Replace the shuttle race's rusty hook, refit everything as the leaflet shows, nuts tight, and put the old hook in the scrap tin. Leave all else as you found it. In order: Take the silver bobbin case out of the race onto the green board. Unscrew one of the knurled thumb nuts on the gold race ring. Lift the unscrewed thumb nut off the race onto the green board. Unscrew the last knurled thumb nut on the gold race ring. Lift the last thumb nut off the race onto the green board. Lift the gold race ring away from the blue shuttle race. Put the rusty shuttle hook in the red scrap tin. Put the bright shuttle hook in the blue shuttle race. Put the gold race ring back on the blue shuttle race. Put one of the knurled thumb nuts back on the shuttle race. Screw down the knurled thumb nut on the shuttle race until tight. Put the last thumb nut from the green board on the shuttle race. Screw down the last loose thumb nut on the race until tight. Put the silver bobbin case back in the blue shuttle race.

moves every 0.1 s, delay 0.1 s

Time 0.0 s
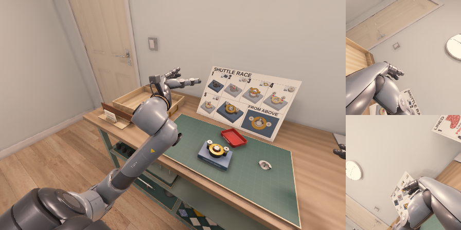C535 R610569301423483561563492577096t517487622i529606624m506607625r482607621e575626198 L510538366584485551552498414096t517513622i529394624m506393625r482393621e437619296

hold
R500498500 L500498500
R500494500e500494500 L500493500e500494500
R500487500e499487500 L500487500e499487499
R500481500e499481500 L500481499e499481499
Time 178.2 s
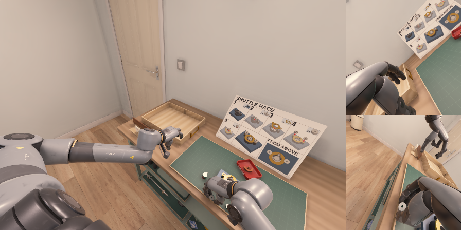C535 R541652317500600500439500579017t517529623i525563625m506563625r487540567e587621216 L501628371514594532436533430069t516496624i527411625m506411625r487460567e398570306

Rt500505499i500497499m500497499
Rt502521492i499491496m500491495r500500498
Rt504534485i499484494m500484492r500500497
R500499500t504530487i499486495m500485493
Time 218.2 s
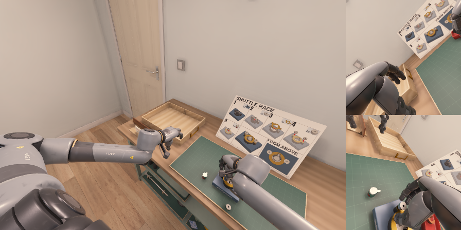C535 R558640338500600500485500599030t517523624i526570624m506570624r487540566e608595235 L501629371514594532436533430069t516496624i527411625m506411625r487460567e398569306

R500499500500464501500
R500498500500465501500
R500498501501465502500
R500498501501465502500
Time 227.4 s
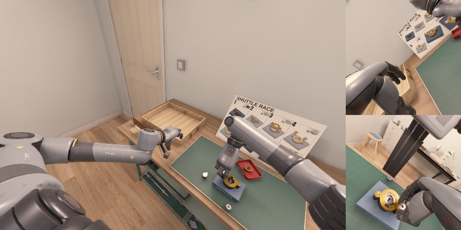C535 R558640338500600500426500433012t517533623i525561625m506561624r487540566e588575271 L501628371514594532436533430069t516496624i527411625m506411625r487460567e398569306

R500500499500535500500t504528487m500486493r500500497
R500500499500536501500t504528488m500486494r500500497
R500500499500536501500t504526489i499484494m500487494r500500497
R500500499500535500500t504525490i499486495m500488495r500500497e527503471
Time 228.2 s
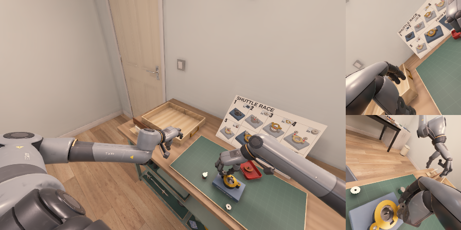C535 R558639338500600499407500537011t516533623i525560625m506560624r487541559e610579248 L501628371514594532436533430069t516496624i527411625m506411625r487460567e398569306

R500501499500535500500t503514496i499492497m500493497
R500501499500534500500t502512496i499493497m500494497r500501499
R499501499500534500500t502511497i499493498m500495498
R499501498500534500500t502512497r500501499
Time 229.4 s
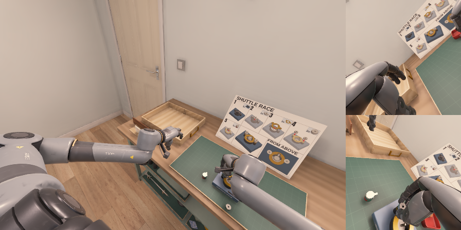C535 R558639338498600500531500595011t517533623i525561625m506560624r486542556e604597241 L501628371514594532436533430069t516496624i527411625m506411625r487460567e398569306

R500501500499535498500t502516495i499490497m500492497e475512520
R500501501499535498500t503518494i499489496m500491496
R500501500500531498500t502511497i499493498m500495498
R500501500500518499500t500502500i500499500m500499500
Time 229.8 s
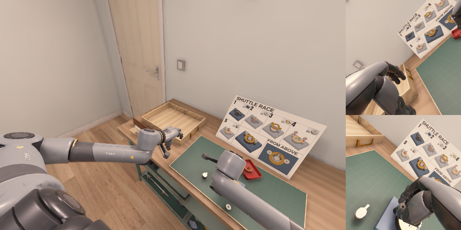C535 R558640339499600500573501568011t517533623i525560625m506560624r486542556e594602248 L501629371514594532436533430069t516496624i527411625m506411625r487460567e398569306

Rt500499500i500501500m500501500
R500501500499497500500t500499500i500502500m500502500
R500501499499488500500t500499500i500503500m500503500
R500501499499477500500t500498500i500503500m500503500e520491489
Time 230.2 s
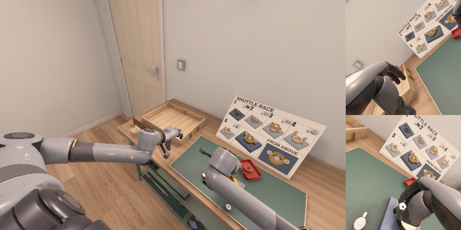C535 R558640339499600500577501563015t517531623i525563625m506562624r486542556e594602248 L501629371514594532436533430069t516496624i527411625m506411625r487460567e398569306

R500501499500469500500t500492500i501508500m500508500r500499503
R500500499500466500500t500493500i501506500r500498506
R500499499500465500500r500498507
R500499499500465501500r500499506e522483484
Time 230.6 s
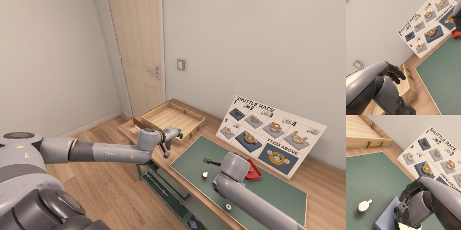C535 R557640338500600499542501591029t517524624i526570625m506569625r487541560e604597241 L501628371514594532436533430069t516496624i527411625m506411625r487460567e398569306

R501499499501466501500r500500504
R501499500501466501500r500500503
R501500500500466501500
R502499500500466501500
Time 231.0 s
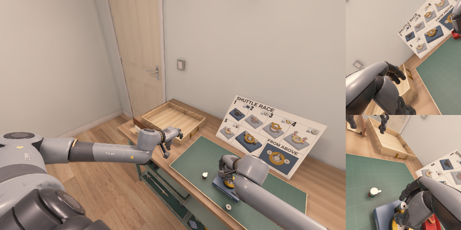C535 R557640338500600499486500599031t517523623i526570625m506570625r487540566e611589237 L501628371514594532436533430069t516496624i527411625m506411625r487460567e398569306

R502499500501466501500
R502499501501466501500
R502499501500466500500
R502499501500466500500
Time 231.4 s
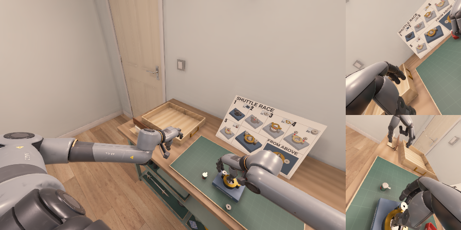C535 R558640338500600500439500579031t517523623i526570625m506570625r487540566e614579240 L501628371514594532436533430069t516496624i527411625m506411625r487460567e398569306

R501499501500466500500
R501499501500465500500
R500499501500465501500
R499499501500465501500
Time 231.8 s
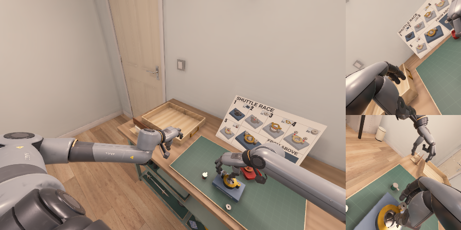C535 R558640338500600500408500539031t517523623i526570625m506570625r487540566e611576248 L501628371514594532436533430069t516496624i527411625m506411625r487460567e398569306

R499499501500465500500
R500499501499465500500
R500499501499466500500
R500500500500466500500
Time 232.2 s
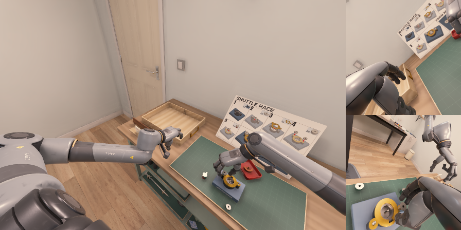C535 R558640338499600500401499489031t517523623i526570625m506570625r487540566e602577259 L501628371514594532436533430069t516496624i527411625m506411625r487460567e398569306

R500499500500465499500e472492528
R500499501500465499500
R500499501500466499500
R500499501500466499500
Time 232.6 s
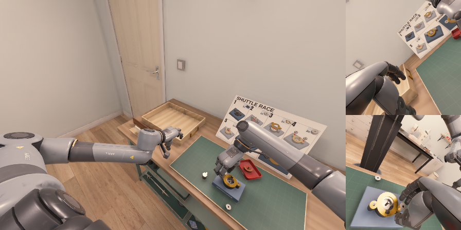C535 R557640338499600500416499446031t517523623i526570625m506570625r487540566e589575270 L501628371514594532436533430069t516496624i527411625m506411625r487460567e398569306

R500499500500470499500t500504500i500495500m500496500
R500500500499482499500t500510500i499494500m500490500
Rt500510500i499494500m500493500
R501500500500499499500t500504500i499494500m500495500
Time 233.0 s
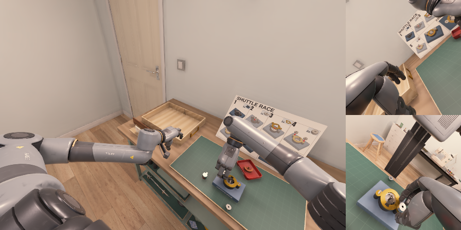C535 R558640338499600500439499421019t517529624i525565625m506564625r487540566e580573275 L501628371514594532436533430069t516496624i527411625m506411625r487460567e398569306

Ri500498500
Rt502513495i499493497m500493497r500500499
Rt503527489i499487495m500487494r500500497
R500500500500506500500t504530487i499484494m500485493
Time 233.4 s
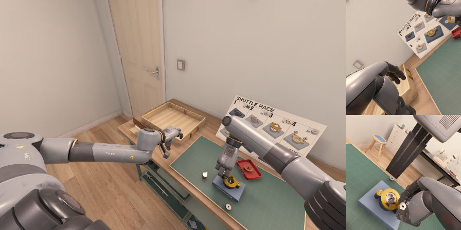C535 R558640338500600500439500421012t517533623i525562624m506561624r487540565e580573275 L501628371514594532436533430069t516496624i527411625m506411625r487460567e398569306

R500500499500519500500t504531486i499484494m500485493r500500497e520501490
R500500499500530500500t505530486r500500497
R500500499500534500500t505528487
R500500499500535500500t505526489i499486495m500488494r500500497
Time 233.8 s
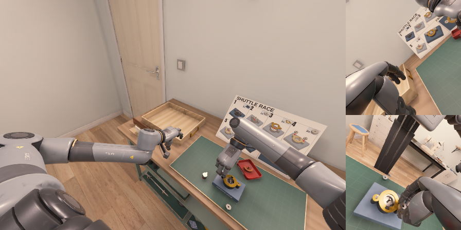C535 R557640338500600500411500454010t516534622i525561624m506560624r487540561e591575269 L501628371514594532436533430069t516496624i527411625m506411625r487460567e398569306

R500500499500535501500t504524490i499487495r500500497e533504472
R500500499500536501500t503522491i499488496m500490495
R500500499500535500500t503520492i499489496m500491496r500501498
R500500499500535500500
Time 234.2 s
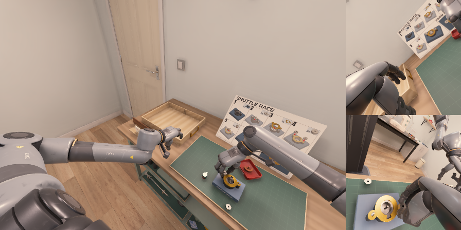C535 R558639338500600499400500498011t516534623i525561624m506560624r487540558e604576258 L501628371514594532436533430069t516496624i527411625m506411625r487460567e398569306

R500500499500535500500t503519493i499490496r500501499
R500500499501535500500m500491496r500501499
R500501499501535500500r500501499e517494477
R500500499500535500500t503521492i499488496m500490495r500501499
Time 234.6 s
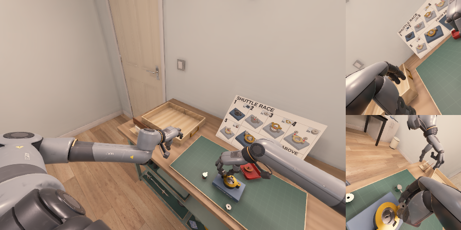C535 R558640338500600500413500549011t516534622i525562624m506560624r487542557e612575247 L501628371514594532436533430069t516496624i527411625m506411625r487460567e398569306

R500500499500535500500t504523491i499487496m500489495r500501499
R499501499500534500500t504524490m500488494
R499500499500534500500i499486495
R498501499500535500500i499487495m500489495
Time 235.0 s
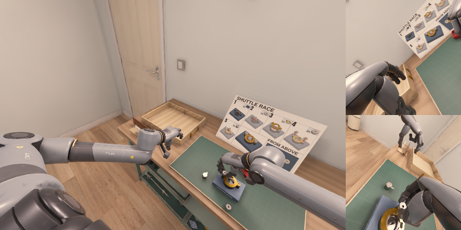C535 R558640338499600499454500589011t516534622i525562624m506560624r486543556e615577240 L501628371514594532436533430069t516496624i527411625m506411625r487460567e398569306

R498501499500535499500
R498501499500535499500
R499501500500535499500t504523491
R499501500500535499500
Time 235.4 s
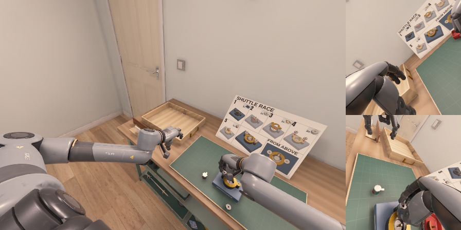C535 R558639338499600500498500600011t516534622i525562624m506560624r486543556e612587238 L501628371514594532436533430069t516496624i527411625m506411625r487460567e398569306

R499501500500535499500
R499501501499535499500e481516516
R500501501499535498500
R500501501499535498500
